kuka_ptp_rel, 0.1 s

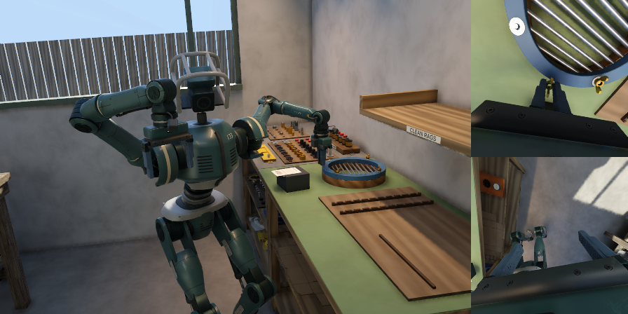R joints -14 133 38 94 -47 101 -152, 383 -323 314, 0 0 -100, 0 -100 0, 110. L joints 65 132 -70 123 -76 82 63, 171 527 84, 1 0 -100, 94 -35 1, 15. Torso joints 316. Base. Camera 1287 -749 623, -78 56 -28, 59 80 -7

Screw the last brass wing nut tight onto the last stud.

R: PTP_REL {A1 -0.04, A2 0.03, A3 0.01, A4 -0.08, A5 0.01, A6 0.02, A7 -0.04}
L: PTP_REL {A1 -0.48, A2 0.48, A3 -0.59, A4 -3.08, A5 0.65, A6 -0.09, A7 2.51}
L: GRIP(0.0)
